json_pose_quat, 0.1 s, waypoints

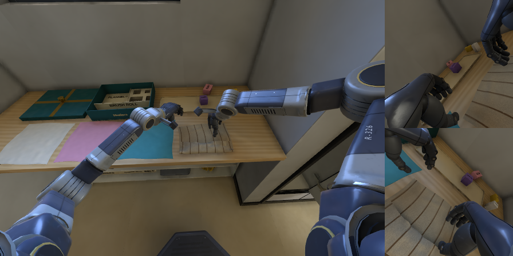R 560 -126 899, -16 -2 -99, 98 9 -16, 46, tips 15 16 124, 21 77 126, 4 77 125, -13 77 122, -28 79 109. L 642 42 906, 31 -22 -92, -80 46 -38, 43, tips 15 -18 124, 21 -76 125, 4 -76 126, -13 -76 121, -27 -78 109. Base. Camera 113 -4 1416, 67 -4 -74, -5 -100 0
{"right": {"position": [0.560, -0.126, 0.899], "rotation": [0.052, -0.673, -0.736, 0.060], "gripper": 0.046, "thumb": [0.015, 0.016, 0.124], "index": [0.021, 0.077, 0.126], "middle": [0.004, 0.077, 0.125], "ring": [-0.013, 0.077, 0.122], "little": [-0.028, 0.079, 0.109]}, "left": {"position": [0.642, 0.042, 0.906], "rotation": [0.082, -0.491, 0.849, -0.177], "gripper": 0.043, "thumb": [0.015, -0.018, 0.124], "index": [0.021, -0.076, 0.125], "middle": [0.004, -0.076, 0.126], "ring": [-0.013, -0.076, 0.121], "little": [-0.027, -0.078, 0.109]}, "base": [0.000, 0.000, 0.000]}

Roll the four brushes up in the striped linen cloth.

{"right": {"position": [0.576, -0.149, 0.899], "rotation": [0.034, -0.664, -0.746, 0.041], "index": [0.021, 0.078, 0.125], "middle": [0.004, 0.078, 0.125], "ring": [-0.012, 0.078, 0.122], "little": [-0.028, 0.078, 0.109]}, "left": {"position": [0.634, 0.035, 0.903], "rotation": [0.064, -0.559, 0.819, -0.114], "gripper": 0.044, "index": [0.022, -0.077, 0.125], "middle": [0.004, -0.077, 0.126], "little": [-0.028, -0.078, 0.109]}, "base": [0.001, 0.000, 0.000]}
